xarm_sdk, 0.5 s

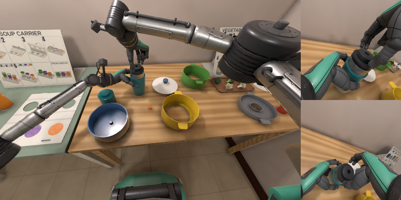R 612 18 181, 0 -2 -100, 90 -43 1, 62, tips 15 8 124, 24 85 125, 6 85 126, -10 39 63, -22 40 58. L 612 24 89, -9 -88 -46, -100 10 0, 72, tips 15 -3 124, 24 -90 126, 7 -90 125, -10 -43 56, -22 -42 51. Base. Head -5 39. Camera 169 -7 447, 64 -6 -77, -8 -100 2
right.set_servo_cartesian([612.0, 17.9, 181.1, 179.7, 1.3, 64.8])
right.set_gripper_position(550)
right.move_thumb(15.1, 8.3, 124.5)
right.move_index(24.0, 85.4, 125.3)
right.move_middle(6.4, 85.4, 125.5)
right.move_ring(-9.8, 39.0, 63.3)
right.move_little(-22.0, 39.6, 57.8)
left.set_servo_cartesian([611.9, 24.0, 89.1, -179.5, -62.5, -96.1])
left.set_gripper_position(640)
left.move_thumb(15.1, -2.7, 124.4)
left.move_index(24.0, -89.8, 125.7)
left.move_middle(6.8, -90.2, 125.3)
left.move_ring(-9.9, -43.0, 56.0)
left.move_little(-21.6, -41.7, 51.2)
base.move(0.0, 0.0, 0.0)
head.move(-4.6, 39.0)

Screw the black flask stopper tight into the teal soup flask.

right.set_servo_cartesian([611.1, 20.3, 180.4, 180.8, 0.7, 126.5])
right.set_gripper_position(554)
right.move_thumb(15.1, 8.7, 124.5)
right.move_index(24.0, 85.9, 125.3)
right.move_middle(6.4, 85.6, 125.6)
right.move_ring(-9.8, 40.3, 66.0)
right.move_little(-20.8, 38.7, 59.9)
left.set_servo_cartesian([611.7, 23.9, 89.3, -179.2, -62.4, -96.4])
left.set_gripper_position(509)
left.move_thumb(16.7, -39.8, 119.4)
left.move_index(22.6, -69.8, 124.8)
left.move_middle(6.3, -72.1, 122.4)
left.move_ring(-10.0, -43.1, 55.5)
left.move_little(-21.2, -41.8, 51.4)
base.move(0.0, 0.1, 0.0)
